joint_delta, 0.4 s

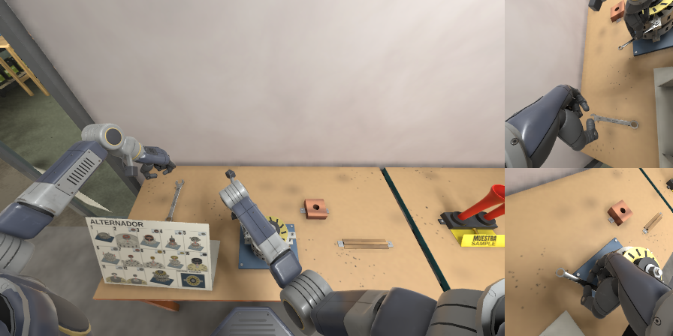R joints -45 29 11 63 -19 -89 109, 460 51 119, -3 43 -90, 30 -85 -42, 1, tips 18 34 107, 19 54 108, 6 45 62, -10 43 56, -22 42 50. L joints 59 66 -79 74 76 -70 -47, 547 331 273, -1 25 -97, -58 79 21, 8, tips 18 -31 106, 18 -64 108, 6 -44 74, -10 -41 66, -22 -39 60. Torso joints 831. Base. Head 0 50. Camera 111 4 838, 64 0 -77, 0 -100 0

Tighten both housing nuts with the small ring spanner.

R501500506499497495523499t501507496i500497499m500500500r500500500l500500500 L499500500500499500501500t500500500i500500500m500500500r500500500l500500500 B500500500
